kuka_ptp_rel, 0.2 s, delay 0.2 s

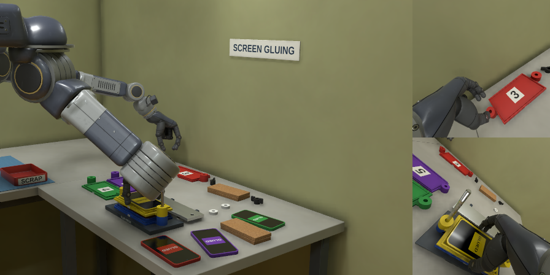R joints 54 53 -115 126 9 -89 77, 372 -118 60, 0 -4 -100, 100 -1 1, 73, tips 14 2 124, 24 90 125, 7 91 126, -10 41 60, -22 40 54. L joints 34 80 -99 43 100 -39 2, 709 254 84, -2 -21 -98, -100 9 0, 31, tips 15 -24 124, 24 -70 125, 7 -70 125, -10 -40 66, -21 -39 60. Torso joints 583. Base. Camera -307 -1252 500, 61 77 -20, 79 -62 2

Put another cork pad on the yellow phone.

R: PTP_REL {A1 -0.88, A2 1.05, A3 4.16, A4 1.22, A5 3.15, A6 -1.95, A7 -1.73}
R: GRIP(65.2)
R: SET_thumb({thumb_x 0.7, thumb_y 3.9, thumb_z 0.0})
R: SET_index({index_x 0.0, index_y -4.2, index_z 0.0})
R: SET_middle({middle_x 0.0, middle_y -5.2, middle_z 0.0})
R: SET_ring({ring_x 0.1, ring_y -0.6, ring_z 4.1})
R: SET_little({little_x 0.2, little_y 0.2, little_z 2.4})
L: PTP_REL {A1 -0.02, A2 -0.08, A3 -0.02, A4 -0.03, A5 -0.02, A6 0.07, A7 -0.02}
L: GRIP(30.9)
SET_torso({t1 0.8})
